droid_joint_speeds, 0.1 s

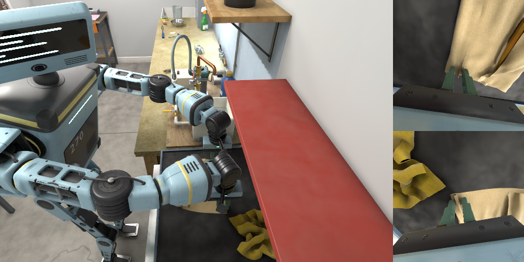R joints 105 15 -97 46 -87 82 -65, 648 -177 15, 4 0 -100, -99 -11 -4, 18. L joints 102 -1 -90 40 86 -86 -44, 620 35 15, 3 0 -100, -100 -8 -3, 18. Torso joints 482. Base. Camera 590 -599 746, -6 74 -67, 100 9 0

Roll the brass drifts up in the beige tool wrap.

[-0.02, -0.01, 0.00, -0.02, -0.01, -0.02, -0.01, 0.84, 0.00, -0.01, 0.00, -0.01, 0.00, 0.00, -0.01, 0.83, 0.000, 0.000, 0.000, 0.00]
